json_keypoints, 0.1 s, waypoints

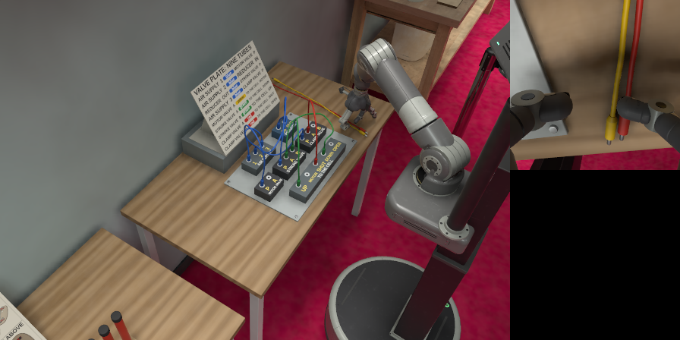R 521 -359 873, 2 9 -100, -23 -97 -9, 40, tips 0 -33 158, 30 125 157, 0 31 160, -30 124 157. Base. Camera -70 1207 2344, 39 -55 -74, -81 -59 0
{"arm": {"points": [519.0, -369.3, 993.0, 528.4, -329.8, 876.1, 514.5, -387.9, 870.8], "thumb": [0.0, -32.7, 158.3], "index": [30.3, 124.6, 157.0], "middle": [0.0, 30.5, 160.2], "ring": [-30.3, 124.2, 156.7]}, "base": [0.0, 0.0, 0.000]}

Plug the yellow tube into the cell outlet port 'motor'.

{"arm": {"points": [519.6, -370.0, 974.3, 528.1, -330.4, 857.4, 514.2, -388.6, 852.2], "thumb": [0.0, -33.4, 158.8], "index": [30.3, 125.3, 156.8], "middle": [0.0, 30.1, 160.1], "ring": [-30.3, 124.1, 156.8]}}
